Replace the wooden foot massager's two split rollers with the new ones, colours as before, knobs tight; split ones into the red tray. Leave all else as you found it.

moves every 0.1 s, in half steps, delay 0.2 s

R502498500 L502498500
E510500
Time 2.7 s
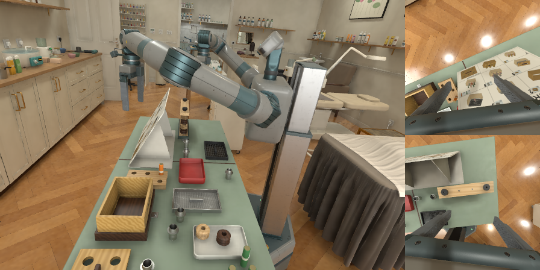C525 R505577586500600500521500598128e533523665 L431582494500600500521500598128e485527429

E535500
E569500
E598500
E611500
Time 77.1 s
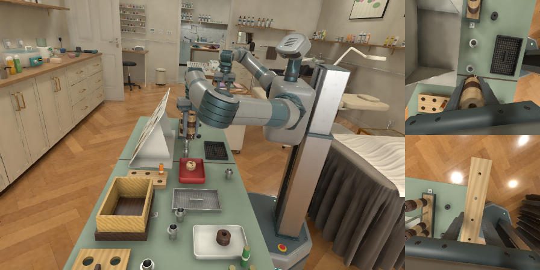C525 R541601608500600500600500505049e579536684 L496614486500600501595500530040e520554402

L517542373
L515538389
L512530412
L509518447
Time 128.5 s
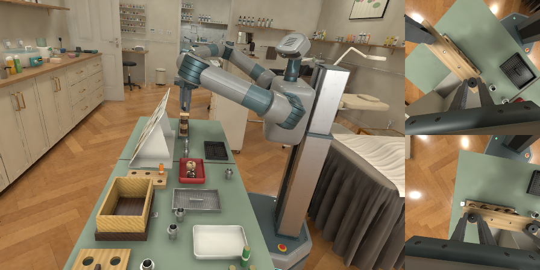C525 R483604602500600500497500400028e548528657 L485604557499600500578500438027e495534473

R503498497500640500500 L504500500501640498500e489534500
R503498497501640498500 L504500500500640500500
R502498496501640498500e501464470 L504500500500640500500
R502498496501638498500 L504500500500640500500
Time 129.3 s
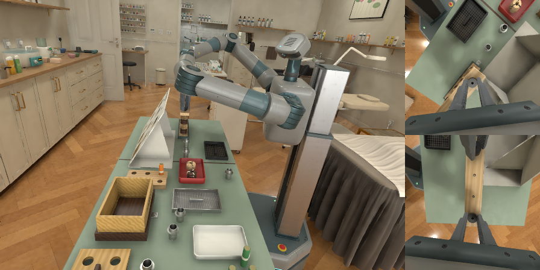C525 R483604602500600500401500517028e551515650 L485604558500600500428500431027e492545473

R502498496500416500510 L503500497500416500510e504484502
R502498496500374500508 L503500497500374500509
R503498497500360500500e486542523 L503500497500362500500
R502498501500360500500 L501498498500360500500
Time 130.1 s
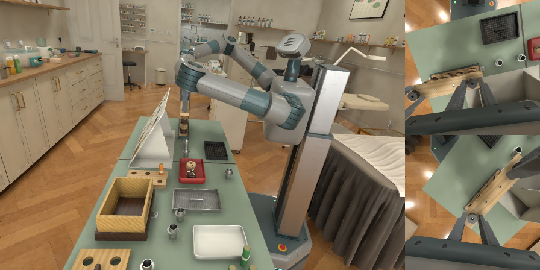C525 R483604602501600500433500426036e549522654 L485604558500600500518500402036e494540473

R501498498500360500500e488536513 L501496498502360501500
R503500499500362500500 L501496498502360501500
R503498499500362500500 L501498498500360500500e512468503
R503500499498360499500 L503498499500360500500
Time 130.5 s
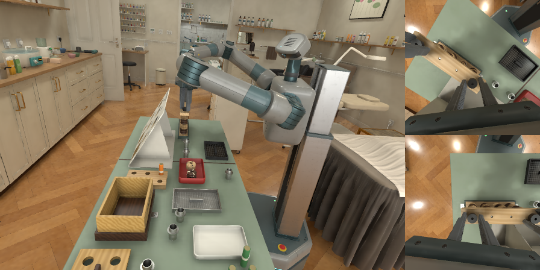C525 R483604602500600500512500401036e548528657 L485604558500600500586501450036e495535473

R501498498498360499500e491532507 L503498499501360498500e514464508
R501498498498360499500 L503498499500362500500
R503498499500362500500 L501498498500362500500
R503498499499362502500 L503498499500362500500e518464509
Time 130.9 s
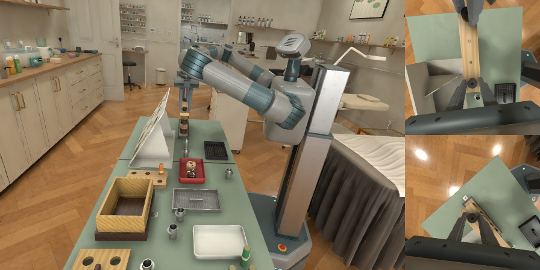C525 R483604602501600500576499435036e547533659 L485604558500600500598500522036e497530473

R503498499500362500500e490526503 L501498498502360501500
R501498498500390500500 L503498499502390501500
R501498498500436500500 L503496499502436501500
hold
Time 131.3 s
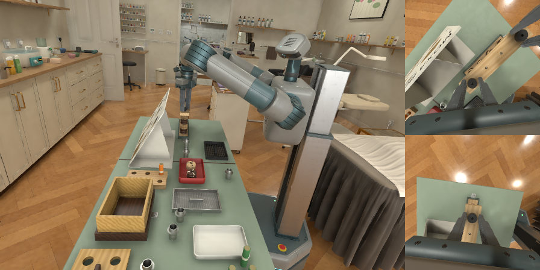C525 R483604602500600500599500514036e546538660 L485604558499600500548500588036e501523475

R501498498500494500500 L501498498
hold
hold
R503498499500494500500 L503498497500492500500
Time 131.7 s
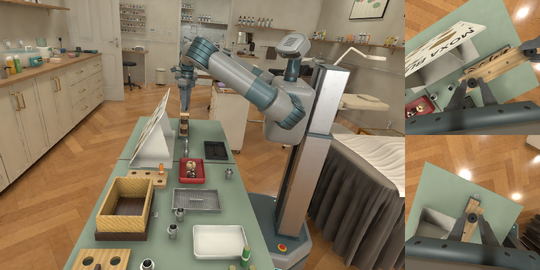C525 R483604602501600500595500532036e545539660 L485604558499600500532500595036e502520475

R503498499500454500500 L503498497500452500500
R503498499500408500500 L503498499500408500500e514476514
R503498499500374500500 L502498501501376498500e522462520
R503498499500364500500 L501498498500364500500
R503498499499360502500e490522498 L501498498500360500500
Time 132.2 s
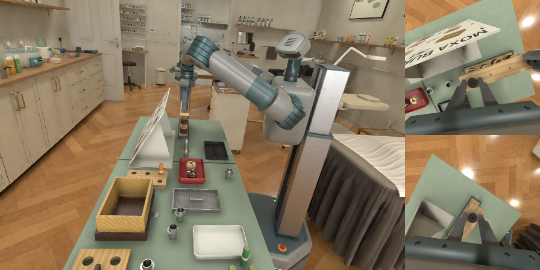C525 R483604602501600500579500562036e544541661 L485604558500600500498500600036e504516477

R501498498500360500500 L501498498502360501500e531458525
R501498498500360500500 L501496498502360501500
R501498498500362500500 L501496498502362501500e537456532
R503498499500420500500 L503498499500420500500
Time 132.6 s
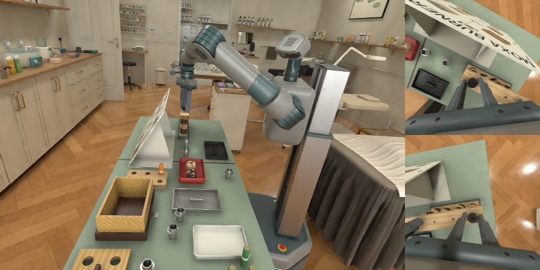C525 R483604602500600500516500599036e544544661 L485604558500600500431500572036e508510480

R503500499500512500500 L503498499500512500500
R501498498502592501483e502484496 L503498499500592500483e469538481
R502498496502628501500 L500500496500628500500
R502496496502638501500 L500500496500638500500e460552475
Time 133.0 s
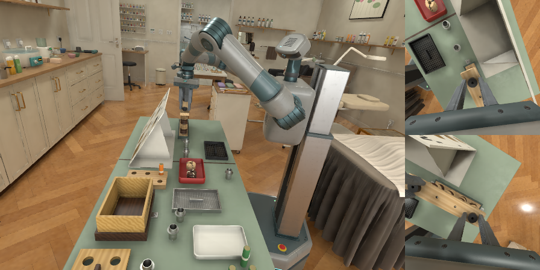C525 R483604602501600500465501594036e543547661 L485604558500600500404500529036e513505483

R503496499500640500500 L502500496500640500500
R503496499500640500500 L502500496500640500500e466552482
R503496499500640500500e501478492 L499500497500640500500
R503496499500640500500 L499500497500640500500
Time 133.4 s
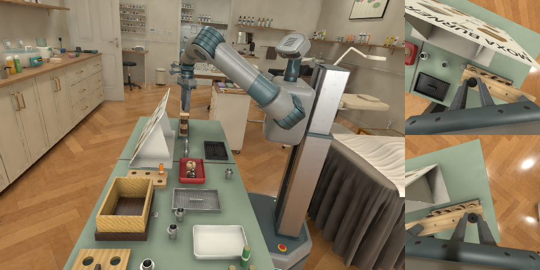C525 R483604602500600500544500590027e544543661 L485604558500600500454500589028e506513478

R503496499500640500500 L500500500500640500500e472550489
R503496499502640501500 L500500500500640500500
R503496499502640501500e502472490 L500500500500640500500e478546495
R503496499500638500500 L500500500500640500500
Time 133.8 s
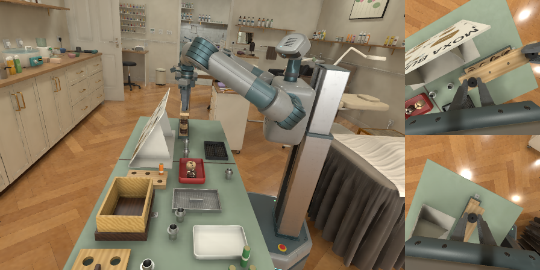C525 R483604602500600500599500515027e545538660 L485604557500600500547500588028e500523474

R503496499500638500500 L500500500502640501500e480544496
R503496499500640500500 L501500503502638501500
R503496497500640500500e503470486 L501500503502638501500e483540500
R503496497500640500500 L504500502502640501500
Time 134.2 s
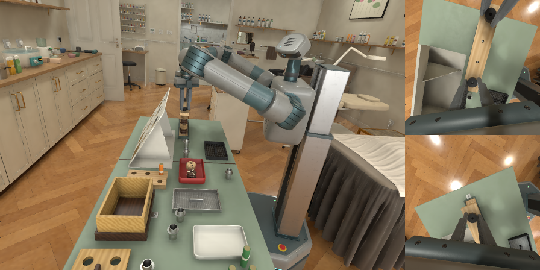C525 R483604602500600500583500444027e546534659 L485604557500600500595500532028e498528473

R503496497500640500500 L504500502502640501500e487536501
R503496497500638500500 L504500502500638500500
R503496497501606498500e500476483 L504500502500606500500
R503496497501560498500 L504500502500560500500
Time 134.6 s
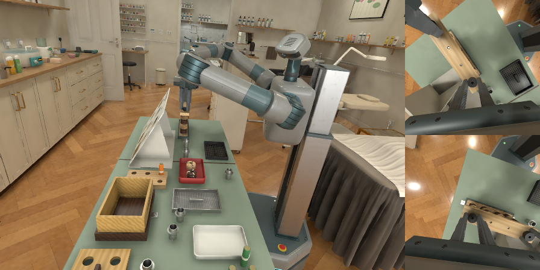C525 R483604602500600500512500401027e548529658 L485604557500600500587500450028e495535473

hold
R502496496500504500500
hold
L504500500501502498500
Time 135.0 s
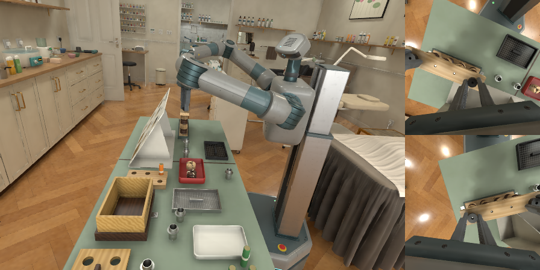C525 R483604603500600500465500406027e549525656 L485604557499600500555500416028e494538473

R502496496500518500500 L504500500501520498500
R502496496500544500500 L504500500501546498500
R502496496500566500500 L504500500500566500500e495516502
R502496496500576500500 L504500500500576500500
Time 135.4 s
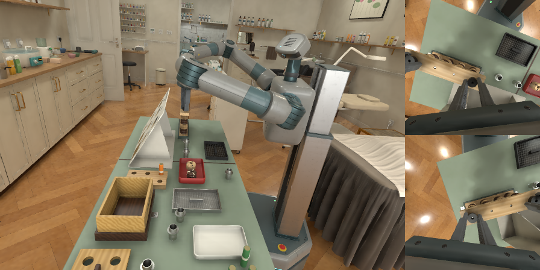C525 R483604603500600500455500411027e549525656 L485604557499600500544500410028e494539473

R502496496500578500500 L504500500500578500500
R502496496500578500500 L504500500501578498500
R502496496500560500500e498482484 L504500500501560498500
R502496496500534500500 L504500500501534498500
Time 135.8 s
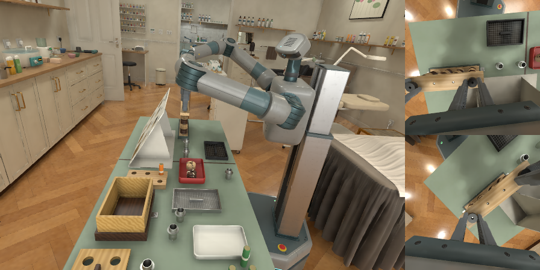C525 R483604603500600499420500441027e549522654 L485604557499600500499500400028e493542473

hold
hold
hold
R502496496502518501500 L505500498500524500500e499502502
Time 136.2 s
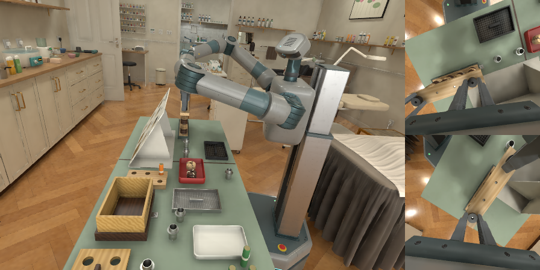C525 R483604603500600499412500453027e550520653 L485604558500600500484500401028e493543473

R502496496502538501500 L505500498500548500500
R502496496500552500500 L505500498500564500500
R502496496501552498500 L505500498500564500500
R502496496501538498500 L505500498500546500500
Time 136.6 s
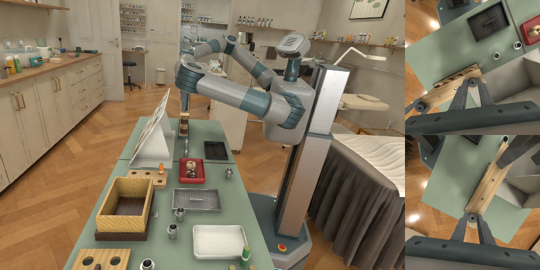C525 R483604603500600500405500470027e550518653 L485604558499600500463500407028e492544473

hold
hold
hold
hold
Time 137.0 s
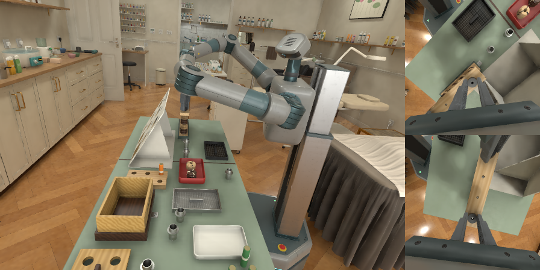C525 R483604602501600500401501486027e550517651 L485604558499600500446500416028e492545473

R501498498500530500500
R501498498500554500500
R501498498500552500500
hold
hold
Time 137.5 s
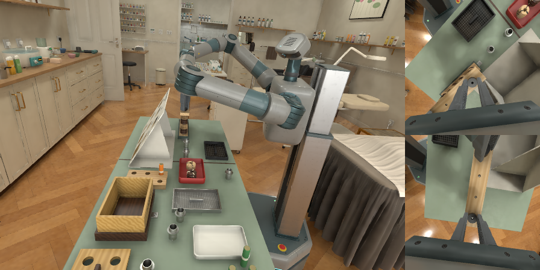C525 R483604602501600500400501499027e550516651 L485604558499600500445500416028e492545473

hold
hold
L505500498499514497500
L505500498499526497500
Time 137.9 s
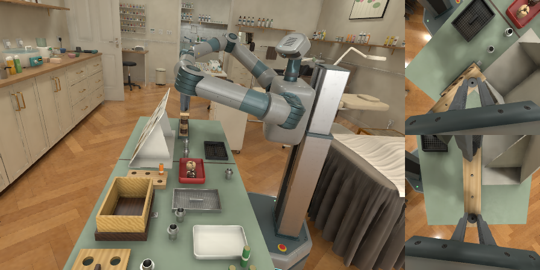C525 R483604602501600500401501511027e550515650 L485604558499600500445500416028e492545473

L505500498498524499500
L503500497500514500500
hold
hold
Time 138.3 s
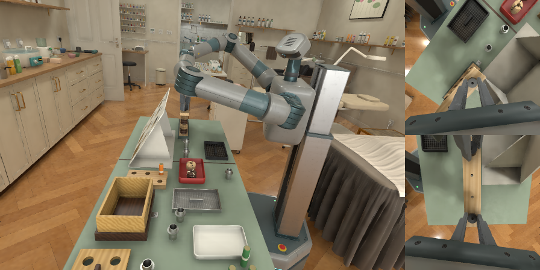C525 R483604602501600500401501512027e550515650 L485604558500600500437500423028e492546473

hold
R503496499501502503523 L503500497500502500522
hold
hold
R501498498500500500500
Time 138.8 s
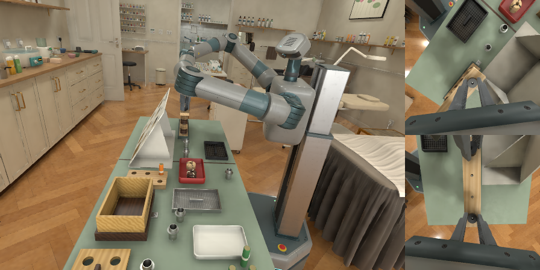C525 R483604602500600500401500512050e551515650 L485604558499600500435500424050e492546473

R501486498 L502484501e503490503
R501464498 L503462499e507476505
R506436502 L506434496e511462500
R515414511 L516414487e512456496
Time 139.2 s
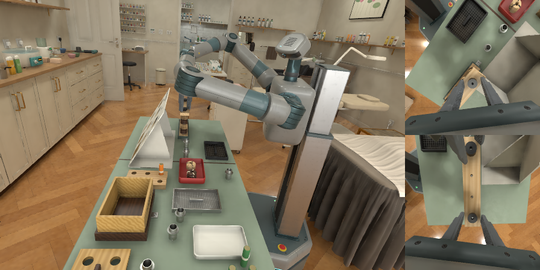C525 R483604602500600500401500512050e551515650 L485604557500600500435500424050e492546473

R524408521500500500510 L524408478500500500510e516452487
R533410531 L536412469
R534424533 L538424466
R530438532 L534438471
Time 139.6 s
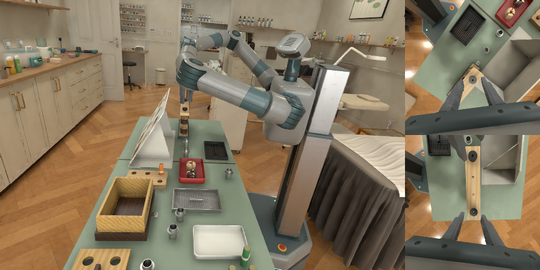C525 R485589605500600500401500512060e558509651 L488589555499600500435500424060e495535471

R521460522 L524460479
L512480487
R506492502
hold
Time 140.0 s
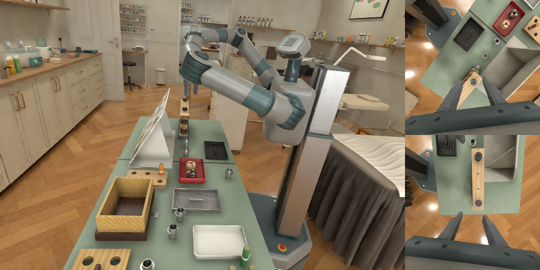C525 R490579610500600500401500512060e563507654 L493579551499600500435500424060e497531468

L503498499
hold
hold
hold
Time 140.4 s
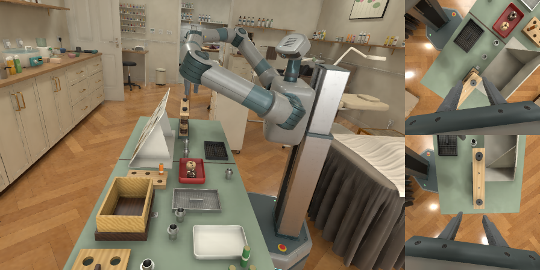C525 R490579610500600500401500512060e563506654 L493579550500600500435500424060e497531468

L501498498
hold
hold
hold
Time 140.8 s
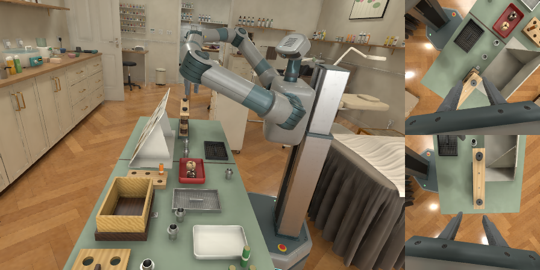C525 R490579610500600500401500512060e563506654 L493579550500600500435500424060e497531468

hold
hold
hold
hold
